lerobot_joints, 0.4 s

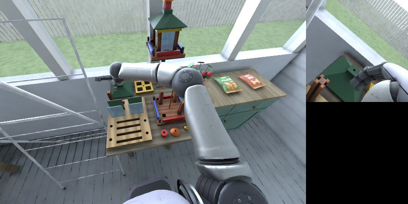R joints 107 11 64 67 -96 -48 73, 647 60 988, 1 23 -97, 100 -7 -1, 32, tips 13 17 104, 20 62 105, 5 62 105, -8 34 55. Torso joints 773. Base. Head -15 51. Camera 125 -21 1440, 61 -17 -78, -27 -96 0
{"j1.pos": 106.8, "j2.pos": 10.9, "j3.pos": 64.0, "j4.pos": 67.4, "j5.pos": -95.8, "j6.pos": -48.1, "j7.pos": 73.3, "grip.pos": 40, "thumb_x.pos": 12.6, "thumb_y.pos": 17.0, "thumb_z.pos": 104.1, "index_x.pos": 19.6, "index_y.pos": 61.6, "index_z.pos": 105.1, "middle_x.pos": 5.3, "middle_y.pos": 61.8, "middle_z.pos": 104.9, "ring_x.pos": -8.1, "ring_y.pos": 33.6, "ring_z.pos": 55.4, "t1.pos": 773.3, "forward.pos": 0.0, "left.pos": 0.0, "turn_left.pos": 0.0, "pan.pos": -15.4, "tilt.pos": 51.0}

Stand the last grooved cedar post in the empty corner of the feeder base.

{"j1.pos": 101.5, "j2.pos": 0.5, "j3.pos": 63.7, "j4.pos": 54.5, "j5.pos": -94.2, "j6.pos": -46.0, "j7.pos": 72.4, "grip.pos": 40, "thumb_x.pos": 11.9, "thumb_y.pos": 16.6, "thumb_z.pos": 104.1, "index_x.pos": 19.5, "index_y.pos": 61.5, "index_z.pos": 105.1, "middle_x.pos": 5.3, "middle_y.pos": 61.7, "middle_z.pos": 104.9, "ring_x.pos": -8.1, "ring_y.pos": 33.6, "ring_z.pos": 55.5, "t1.pos": 773.3, "forward.pos": -0.1, "left.pos": 0.1, "turn_left.pos": 0.0, "pan.pos": -15.4, "tilt.pos": 51.0}
